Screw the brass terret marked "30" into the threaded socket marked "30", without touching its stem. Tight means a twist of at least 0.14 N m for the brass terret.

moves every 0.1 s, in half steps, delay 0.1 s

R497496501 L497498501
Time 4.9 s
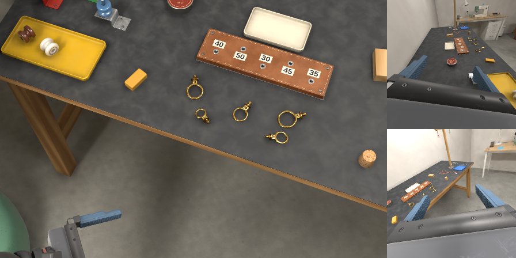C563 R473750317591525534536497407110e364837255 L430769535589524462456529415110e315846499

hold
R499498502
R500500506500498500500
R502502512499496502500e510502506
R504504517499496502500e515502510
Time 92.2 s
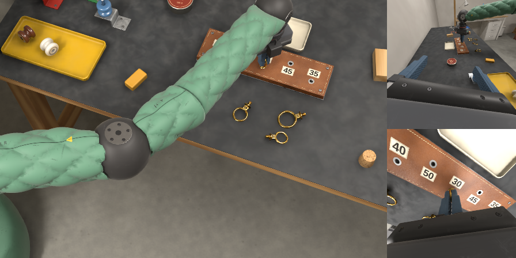C563 R545819458500600501593500538004e463745360 L429769535589524462456529415110e314847499

R498496499500532500500
R498496499500530500500
R498496499500530500500
R498496499500532500500
R498496499500532500500
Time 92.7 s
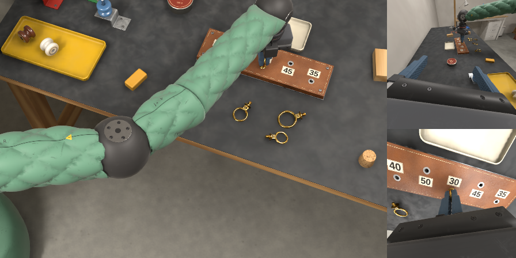C563 R545819458500600500600500507004e463744361 L429769535589524462456529415110e314846499

R498496499500532500500
R498496499500532500500
R498496499500532500500
R498496499500530500500
R498496499498524499500
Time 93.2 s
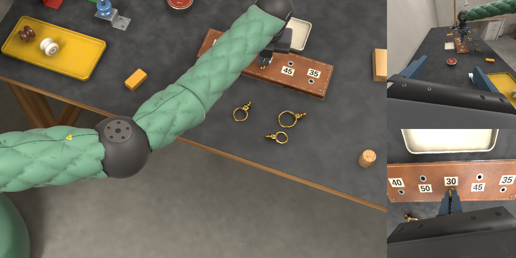C563 R545819458500600501598500480004e463744361 L429769535589524462456529415110e314846499

R498496499500516500500
R498496499500512500500
R496496499500498500500
hold
hold
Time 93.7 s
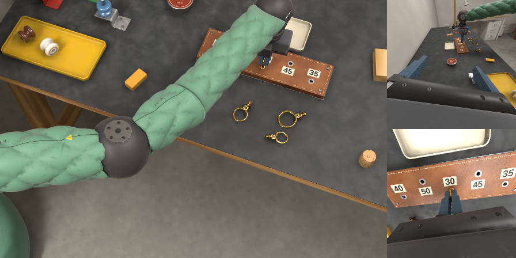C563 R545819458500600500597500474004e463744361 L429769535589524462456529415110e314846499

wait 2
R496496499500500500540
R496496499500500500540
R496496499500498500540
R496496499500498500540
R496496499500500500529
hold
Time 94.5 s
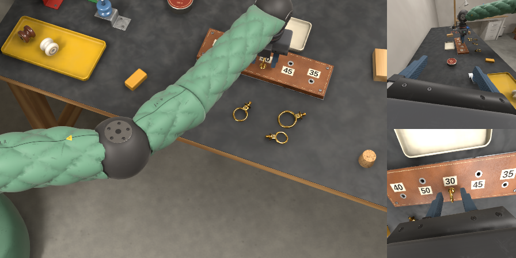C563 R545819458500600500597500475059e463744360 L429769535589524462456529415110e314846499

hold
hold
R497482501
R496466500
R489444496502500494500
R479430487504500489500
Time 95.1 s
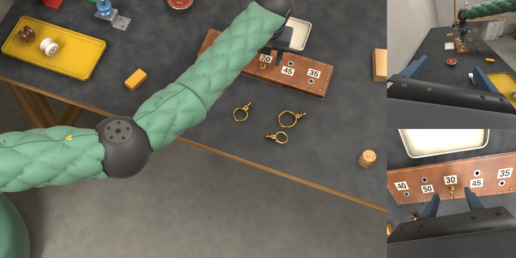C563 R544813458501600501597499475060e464741357 L430770535589524462456529415110e314846499

R466422478510500480500
R454426475515500474500
R449430471517500473500
R448436473517500473500 L498498499
R459452479513500479500
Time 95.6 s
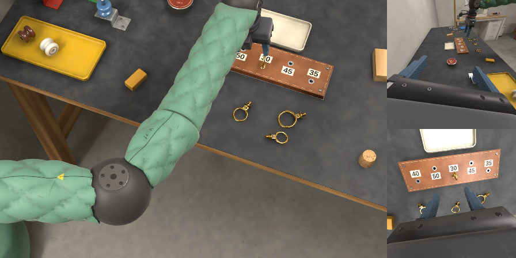C563 R533794451524596513594481473060e465732329 L429769535589524462456529415110e314846499

R470468488508500486500
R486484497
R494492500501500498500 L499498504
hold
L496496500
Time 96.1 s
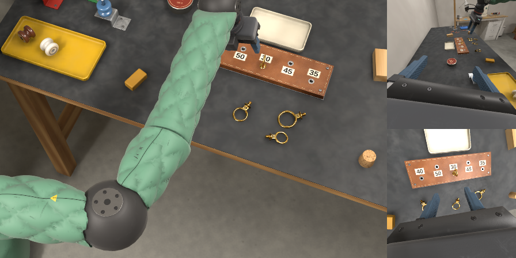C563 R530791449530594517593475473060e464730323 L430770535589524462456529415110e314846499

R496496499
hold
hold
hold
L497498501
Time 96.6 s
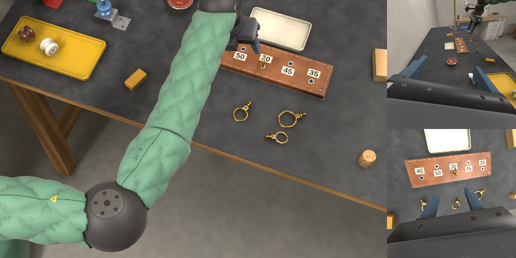C563 R529791449530594517593475473060e464730322 L429769535589524462456529415110e314846499

hold
hold
hold
hold
R497496501
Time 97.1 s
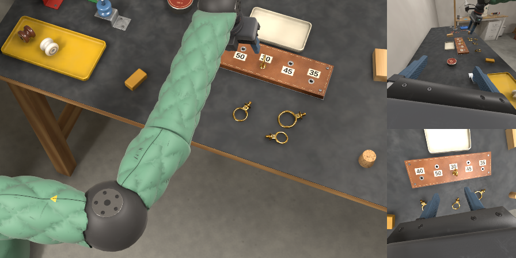C563 R529791449530594517593475473060e464730322 L429769535589524462456529415110e314846499

done
